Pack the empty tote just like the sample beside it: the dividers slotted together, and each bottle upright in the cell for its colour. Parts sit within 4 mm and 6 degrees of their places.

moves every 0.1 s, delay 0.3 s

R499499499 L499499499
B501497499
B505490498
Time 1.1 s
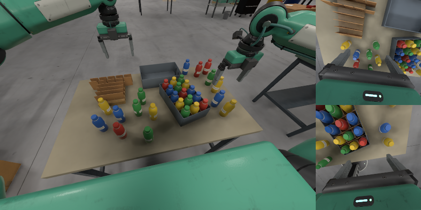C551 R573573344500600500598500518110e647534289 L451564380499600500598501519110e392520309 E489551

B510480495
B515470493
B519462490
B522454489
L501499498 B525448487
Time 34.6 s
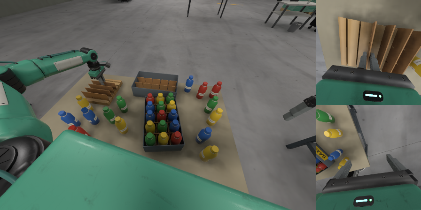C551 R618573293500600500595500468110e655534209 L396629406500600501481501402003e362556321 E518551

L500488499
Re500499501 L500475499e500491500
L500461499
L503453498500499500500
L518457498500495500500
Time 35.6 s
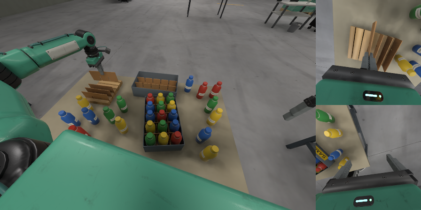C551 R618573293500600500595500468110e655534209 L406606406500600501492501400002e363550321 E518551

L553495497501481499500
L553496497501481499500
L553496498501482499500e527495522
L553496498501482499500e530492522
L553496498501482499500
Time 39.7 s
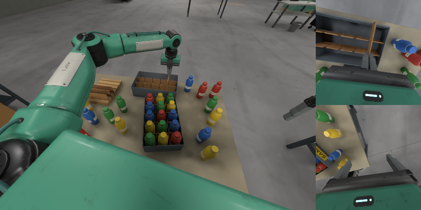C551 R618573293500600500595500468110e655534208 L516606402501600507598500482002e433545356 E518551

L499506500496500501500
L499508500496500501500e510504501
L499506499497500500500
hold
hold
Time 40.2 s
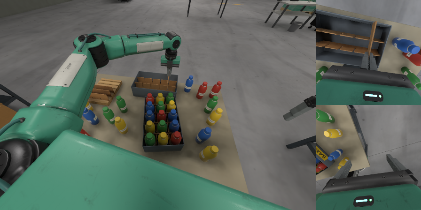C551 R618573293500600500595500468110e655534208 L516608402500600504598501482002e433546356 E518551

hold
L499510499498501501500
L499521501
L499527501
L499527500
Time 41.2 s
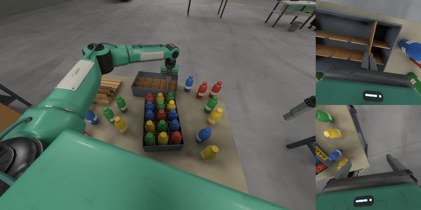C551 R618573293500600500595500468110e655534208 L516624403499600501598501481002e436554356 E518551

hold
hold
L499500499500500500526
hold
L499500499
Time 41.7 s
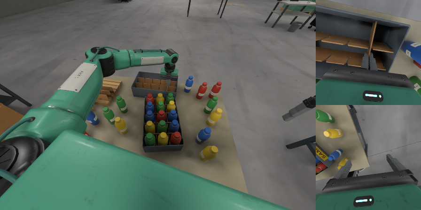C551 R618574293500600500595500468110e655534208 L516630403499600501598501481002e437557356 E518551

hold
L499493499
L499484500
L493474499
L483466498
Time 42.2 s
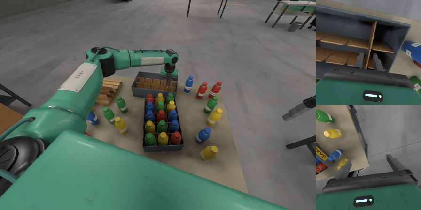C551 R618574293500600500595500468110e655534208 L516631403499600500598501481028e437557356 E518551

L470470498500496499500e473482498
L458483498500491499500e464487496
L450493498500487500500
L449498497500484500500
L448500497500482500500
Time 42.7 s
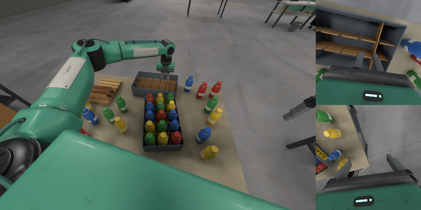C551 R618573293500600500595500468110e655534208 L507617402500600501599500485028e429550356 E518551

L449499497499482500500
L449499497499482500500e462499486
L449499497500482500500e464498485
L449499497500482500500e464499483
L449499496500481500500e467501483
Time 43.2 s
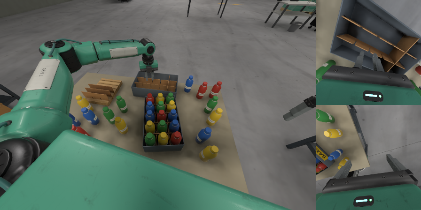C551 R618573293500600500595500468110e655534208 L480616401500600501599500516028e405549350 E518551

L450500496500481500500e469501482
L449500497499482500500
L449499497499482500500
L450499497500482500500
L450499497500482501500
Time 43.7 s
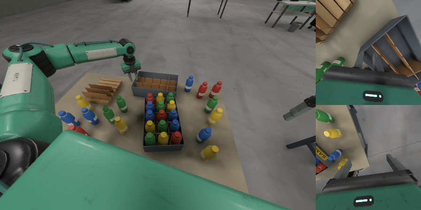C551 R618573293500600500595500468110e655534209 L453616400500600501587500549028e385548340 E518551

L449499497500482501500e476500478
L450499497500482500500e477499477
L450499496500482500500
L450499496500482500500
L451499497500481500500
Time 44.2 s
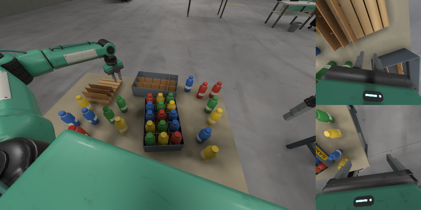C551 R618573293500600500595500468110e655534209 L426616399499600500566500575028e369550328 E518551

L455500497500481500500
L463501497500482500500
L473502497500484500500
L483504498500486501500
L491504499500491501500
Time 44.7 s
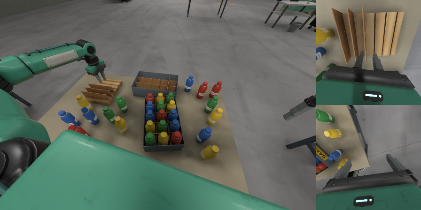C551 R618573293500600500595500468110e655534209 L401616398500600500536500593028e359551316 E518551

L497501499500496500500
hold
hold
L500499499
hold
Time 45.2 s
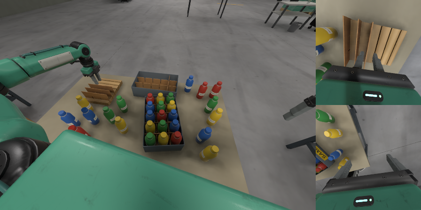C551 R618573293500600500595500468110e655534209 L394618397500600500519500598028e356552313 E518551

hold
hold
hold
L502499499
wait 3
L499507497
L499515496
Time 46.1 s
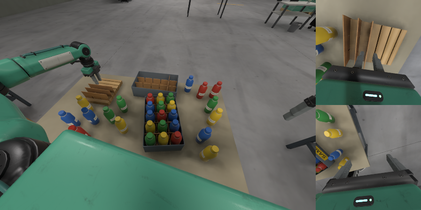C551 R618573293500600500595500468110e655534209 L395618397500600500519500598028e356552313 E518551

L499519497
L500520498e504501504
L500516499e503500504
L500509499e502500503
L500504498
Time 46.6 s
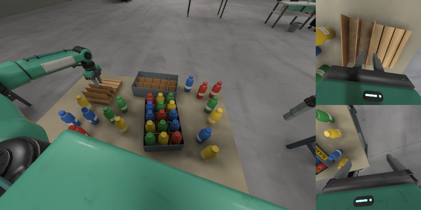C551 R618573293500600500595500468110e655534209 L394625396500600500519500598028e356553313 E518551

hold
hold
L500499500500501500472
hold
L500499499500500500500
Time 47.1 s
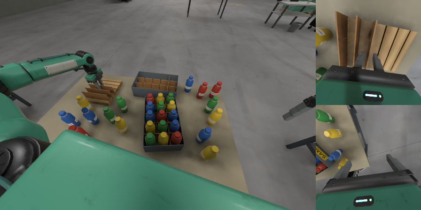C551 R618573293500600500595500468110e655534209 L394629396500600500519500598028e357554313 E518551

hold
hold
hold
L501488499
L501474499500501500500
L500460499500505500500
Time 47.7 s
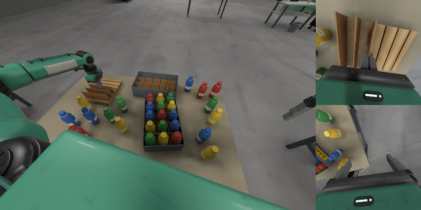C551 R618573293500600500595500468110e655534209 L394629396500600500519500598002e357554313 E518551

L502452499500511500500
L515453500499515500500
L530460501499517500500
L543471503499518500500e517487522
L549480504499519500500
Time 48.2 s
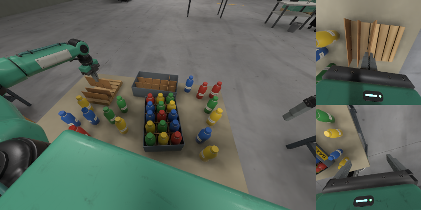C551 R618573293500600500595500468110e655534209 L395612396500600500530500595002e356552312 E518551

L552485504499519500500
L553490503499518500500
L553492503499518500500
L553494503499518499500
L554495504499518499500e532493527
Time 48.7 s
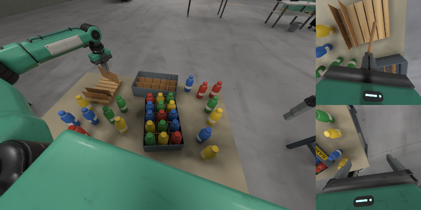C551 R618573293500600500595500468110e655534209 L420599398499600498560502580002e364546322 E518551

L553495504499518499500e535492527
L553495504499518499500e536493525
L553497504500518499500
L553498504500518499500
L553498503499519499500
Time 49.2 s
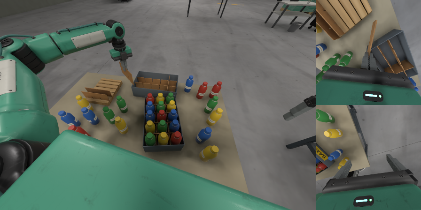C551 R618573293500600500595500468110e655534209 L448596401499600496584503555002e380543337 E518551

L553499503499518499500
L554499504500518499500e545498517
L553501504500518499500e548499516
L550503504499518498500e548502514
L543509503499518498500
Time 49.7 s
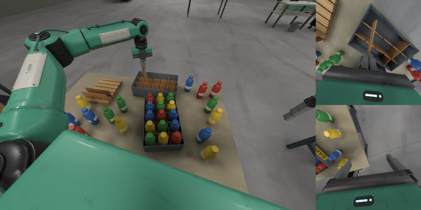C551 R618573293500600500595500468110e655534208 L477596403499600494597502523002e401542348 E518551

L533513502500518499500
L519513501500516499500
L508511500500512499500
L501506499500506499500
hold
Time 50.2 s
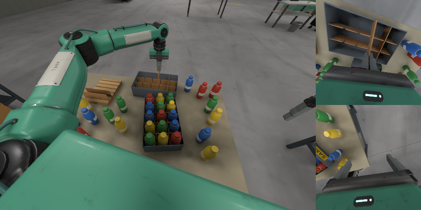C551 R618573293500600500595500468110e655534208 L500601405498600493599501489002e423543355 E518551

hold
hold
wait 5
L497499499
hold
hold
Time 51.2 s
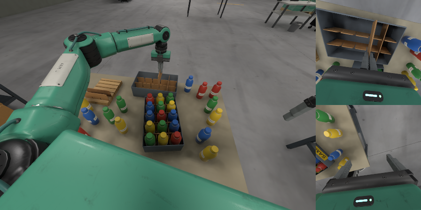C551 R618573293500600500595500468110e655534208 L502603405499600493598500482002e426545355 E518551

hold
L499501499
L498504499
L498508499
L499509499
L500506502
